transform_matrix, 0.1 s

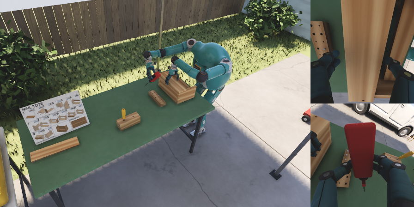R 644 -75 227, 19 81 -56, 89 9 44, 35, tips 0 -25 145, 12 27 146, -12 27 147. L 452 -30 152, 0 0 -100, -100 3 0, 108, tips 0 64 146, 12 -61 147, -12 -62 147. Base. Camera 1529 1197 1359, -43 -59 -68, -83 55 5
right matrix: -0.408 0.893 0.193 0.644 0.581 0.091 0.809 -0.075 0.705 0.442 -0.555 0.227; gripper: 0.035; thumb: 0.000 -0.025 0.145; index: 0.012 0.027 0.146; middle: -0.012 0.027 0.147
left matrix: -0.029 -1.000 -0.004 0.452 -1.000 0.029 -0.001 -0.030 0.001 0.004 -1.000 0.152; gripper: 0.108; thumb: 0.000 0.064 0.146; index: 0.012 -0.061 0.147; middle: -0.012 -0.062 0.147
base: 0.000 0.000 0.000

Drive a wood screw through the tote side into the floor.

right matrix: -0.307 0.935 0.179 0.637 0.505 0.001 0.863 -0.061 0.806 0.355 -0.473 0.231; gripper: 0.021; thumb: 0.000 0.013 0.124; index: 0.012 -0.007 0.133; middle: -0.012 -0.008 0.133
left gripper: 0.109; thumb: 0.000 0.065 0.146; index: 0.012 -0.062 0.147; middle: -0.012 -0.061 0.147
